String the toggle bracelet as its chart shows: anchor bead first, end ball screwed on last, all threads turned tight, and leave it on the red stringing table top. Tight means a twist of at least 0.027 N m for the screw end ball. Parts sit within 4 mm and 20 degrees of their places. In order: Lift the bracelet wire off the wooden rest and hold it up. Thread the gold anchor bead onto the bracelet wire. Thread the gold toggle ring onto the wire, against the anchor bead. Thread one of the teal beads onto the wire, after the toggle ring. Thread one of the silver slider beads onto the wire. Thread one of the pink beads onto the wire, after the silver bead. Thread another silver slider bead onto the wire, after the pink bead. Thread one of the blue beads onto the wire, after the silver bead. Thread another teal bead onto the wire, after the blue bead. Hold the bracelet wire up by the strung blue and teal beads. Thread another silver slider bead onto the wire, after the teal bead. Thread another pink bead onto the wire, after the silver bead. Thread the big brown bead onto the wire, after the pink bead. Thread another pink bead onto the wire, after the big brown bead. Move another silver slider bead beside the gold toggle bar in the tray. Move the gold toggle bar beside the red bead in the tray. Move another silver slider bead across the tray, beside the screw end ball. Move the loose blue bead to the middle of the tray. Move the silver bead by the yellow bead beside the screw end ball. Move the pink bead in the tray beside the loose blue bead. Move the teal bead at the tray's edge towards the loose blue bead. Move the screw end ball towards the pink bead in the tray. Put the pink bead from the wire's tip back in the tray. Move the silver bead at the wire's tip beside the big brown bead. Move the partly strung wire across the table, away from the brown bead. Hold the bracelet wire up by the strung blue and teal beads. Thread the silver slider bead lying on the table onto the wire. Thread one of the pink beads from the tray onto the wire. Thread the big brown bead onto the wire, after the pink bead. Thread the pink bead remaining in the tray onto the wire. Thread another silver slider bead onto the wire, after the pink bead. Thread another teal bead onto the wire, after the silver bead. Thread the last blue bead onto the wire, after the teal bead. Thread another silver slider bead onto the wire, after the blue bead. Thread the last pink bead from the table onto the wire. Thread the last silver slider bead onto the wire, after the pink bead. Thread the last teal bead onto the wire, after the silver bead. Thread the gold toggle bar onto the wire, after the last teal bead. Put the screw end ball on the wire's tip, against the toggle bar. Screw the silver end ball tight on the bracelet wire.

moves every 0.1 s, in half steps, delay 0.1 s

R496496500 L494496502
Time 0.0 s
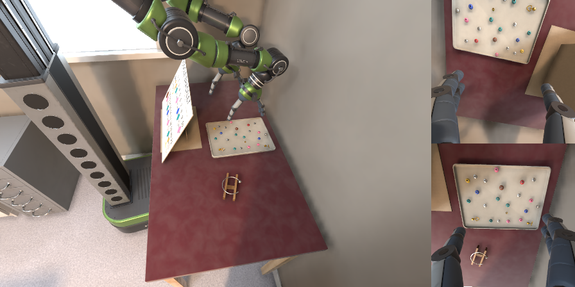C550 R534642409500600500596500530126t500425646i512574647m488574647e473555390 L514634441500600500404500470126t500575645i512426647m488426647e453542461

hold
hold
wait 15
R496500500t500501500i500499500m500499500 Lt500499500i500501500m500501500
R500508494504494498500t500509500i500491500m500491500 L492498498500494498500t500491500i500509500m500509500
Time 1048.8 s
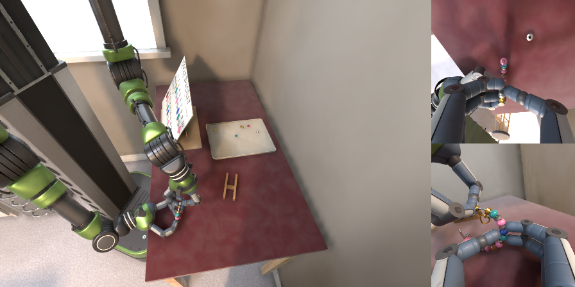C550 R472675309600508495494514401007t500487629i512512630m488511630e378598317 L473666320485597482596510473001t500509629i512494629m488489631e423597409

Rt500497500i500503500m500503500 L498500501
Rt500496499i500505499m500504499
Rt500494500i500506500m500506500
hold
hold
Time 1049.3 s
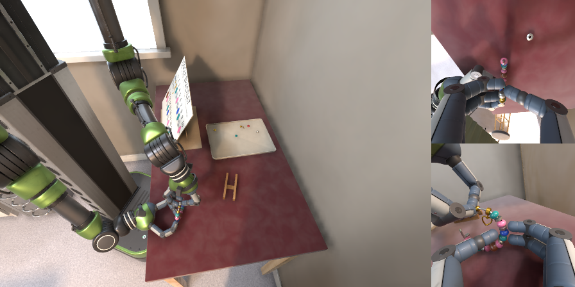C550 R472675310600508495494514401016t500483629i512516630m488515630e378598317 L473666319485597482596509473001t500509629i512494629m488489631e423597409

Rm500502500
hold
hold
L498500501
hold
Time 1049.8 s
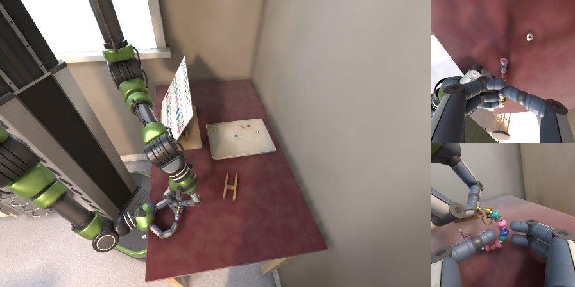C550 R472675310600508495494514401022t500480630i512519631m488519631e378598317 L473666319485597482596510473001t500509629i512494629m488489631e423597409

hold
hold
L498500504496500501500
R498500504 L499502508491500502500
R498500507500498497500 L499502511486498501500
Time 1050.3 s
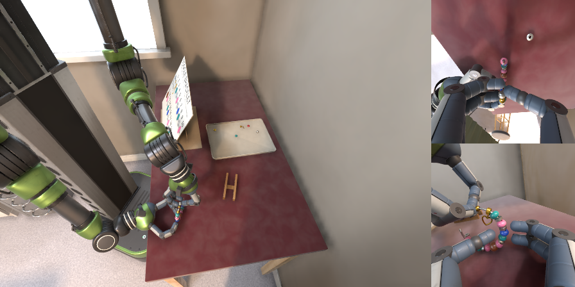C550 R472675310600508495494514401022t500480630i512519631m488519631e378598317 L473666319485597481596509473001t500509629i512494629m488489631e423597409

R499498508 L500502513483498501500
R499498508502496496500 L501502514480498501500
R499498508 L500502513481498502500
R498498507500496497500 L500500513484500500500
L499500508488500502500
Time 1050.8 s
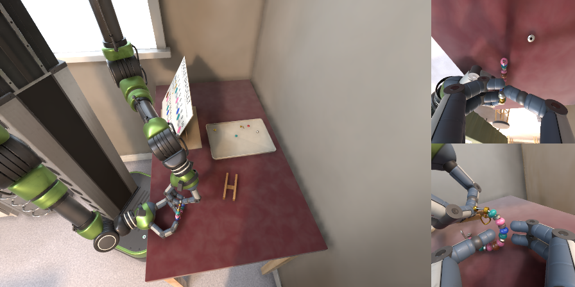C550 R472675311600507496495515401022t500480630i512519631m488519631e379598316 L474666321484595471596508473001t500509629i512494629m488490630e420598414

R498498504
hold
hold
R498500501
hold
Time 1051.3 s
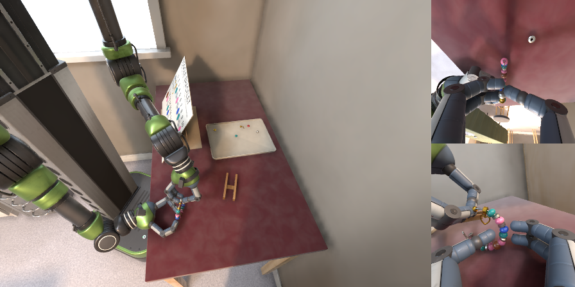C550 R472675311600506497496515401022t500480630i512519631m488519631e380598315 L474667322484593467596507472001t500509629i512494629m488490630e419598416

hold
hold
R498496501504500499500
R498494501507500499500
hold
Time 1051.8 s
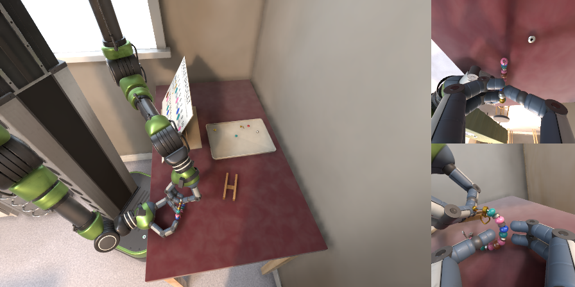C550 R472675311600506497496515401022t500480630i512519631m488519631e380598315 L474667322484593467596507472001t500509629i512494629m488490630e419598416

hold
hold
hold
Rt500505500i500495500m500495500
hold
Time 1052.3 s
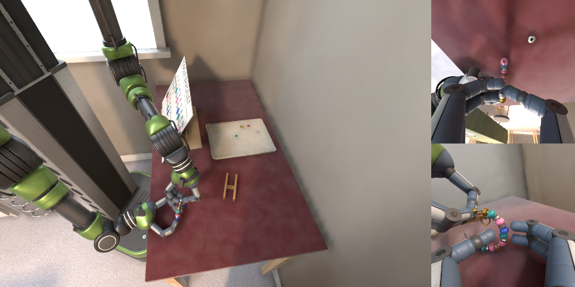C550 R472674311600506497496518402022t500480630i512519631m488519631e380598315 L474667322484593467596507472001t500509629i512494629m488490630e419598416

Rt500505500i500495500m500495500
Rt500505500i500495500m500495500
Rt500505500i500495500m500495500
Rt500505500i500495500m500495500
Rt500501500i500501500m500495500
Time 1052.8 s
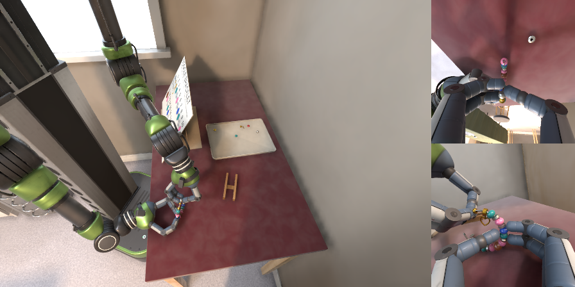C550 R472674311600506497496518402008t500487630i512512631m488512631e380598315 L474667322484593467596507472001t500509629i512494629m488490630e419598416

Rt500502498i500498499m500499499
Rt500505496i500497497m500497497
Ri500496498
Rt500504498
Ri500496498m500496498
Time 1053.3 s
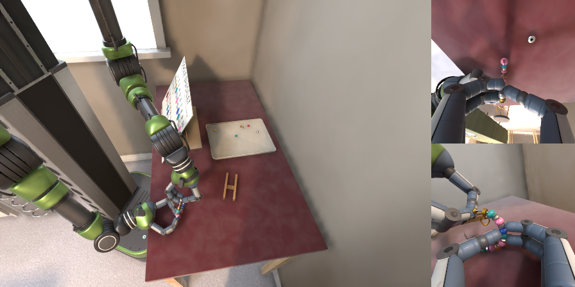C550 R472674311600506497496518402006t500489629i512512631m488511631e380598315 L474666322484593467596507473001t500509629i512494629m488490630e419598416

hold
hold
Rt500504498 L498498501503500497500
L497498500506500498500
Ri500495498 L497498497510500497500
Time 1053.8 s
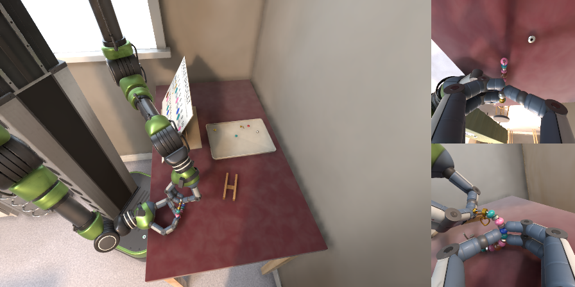C550 R472674311600506497496518402006t500489629i512512631m488511631e380598315 L474667322484593467596507473001t500509629i512494629m488490630e419598416

L496498495515500496500
Rm500495497 L498498494519500495500
L498496494520502497500
Ri500495497 L497498497517502496500
Rt500504498 L497498497513502497500
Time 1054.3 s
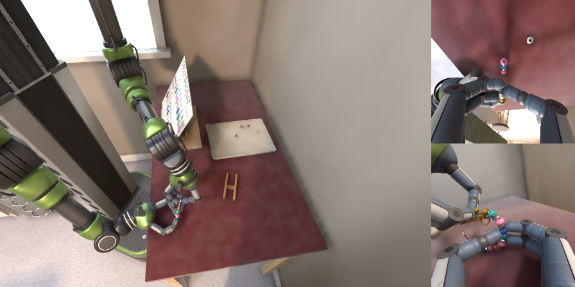C550 R472674311600506497496518402005t500489629i512511631m488511631e380598315 L473666322486596476596507473001t500509629i512494629m488490630e420597413

L497498500509500498500
hold
hold
hold
hold
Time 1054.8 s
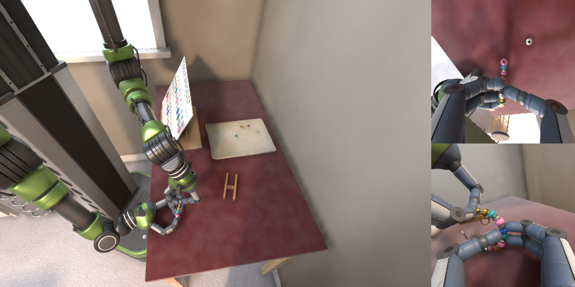C550 R472674311600506497496518402005t500489629i512511631m488511631e380598315 L473666321487598482596508473001t500509629i512494629m488490630e422597411

L499498498504500499500
L497498497507500497500
L496498495513502497500
L496498495517502496500t500497498m500504499
L498498494522502495500
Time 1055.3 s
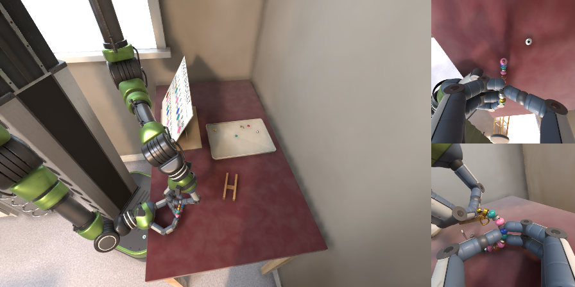C550 R472674311600506497496518402005t500489629i512511631m488511630e380598315 L473666321488598485596508473001t500509629i512494629m488490630e422597409

L498498494523502494500
L498498494522500495500
L497498497516500497500
hold
L498498501504500499500
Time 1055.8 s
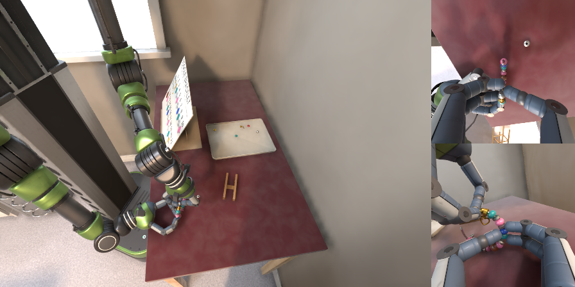C550 R472674311600506497496518402005t500489629i512511630m488511630e380598315 L473666320491600498596508473000t500509629i512494629m488489631e425596403

Lm500505497
hold
hold
L497500500504500499500
hold
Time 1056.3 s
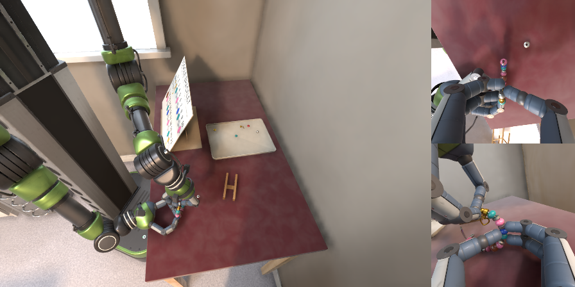C550 R472674311600506497496518402005t500489628i512511630m488511630e380598315 L473666320491600501596509474000t500509629i512494629m488489631e425596402

Rt500503500i500495497m500494497 L497500500506500498500
Lt500498499m500504498
Lt500499500m500501500
Lt500501500i500499500m500499500
Lt500502500i500497500m500498500
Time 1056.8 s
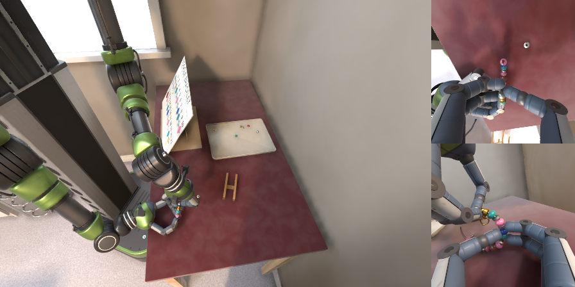C550 R471674311600506497496518402005t500489630i512510630m488511631e380598315 L473666320492600504596509474000t500509629i512494629m488489631e425595400

Lt500504500i500496500m500497500
Lt500505500i500495500m500496500
Lt500509500i500490501m500492499
Rt500505498m500494496 Li500491501m500495499
Li500493501
